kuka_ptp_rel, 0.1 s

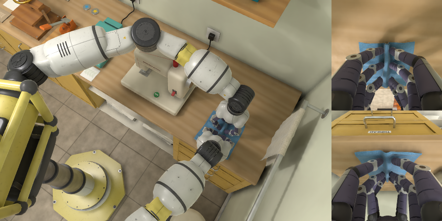R joints 91 -10 -108 47 -70 49 76, 870 285 839, 20 46 -87, -92 40 0, 25, tips 29 -23 235, 29 28 234, -29 24 234, -29 -21 235. L joints 98 27 -116 57 -72 75 4, 913 383 825, 0 0 -100, 92 -38 0, 14, tips 30 18 235, 29 -21 235, -29 -21 234, -29 22 234. Torso joints 606. Camera 694 -113 2112, -8 38 -92, 99 16 -2

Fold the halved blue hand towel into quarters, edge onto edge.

R: GRIP(16.4)
R: SET_thumb({thumb_x 0.0, thumb_y 1.5, thumb_z 0.0})
R: SET_index({index_x 0.0, index_y -1.9, index_z 0.0})
R: SET_middle({middle_x 0.0, middle_y -1.2, middle_z 0.0})
R: SET_ring({ring_x 0.0, ring_y 1.4, ring_z 0.0})
L: GRIP(4.6)
L: SET_thumb({thumb_x 0.0, thumb_y -0.9, thumb_z 0.0})
L: SET_index({index_x 0.0, index_y 1.4, index_z 0.0})
L: SET_middle({middle_x 0.0, middle_y 1.4, middle_z -0.1})
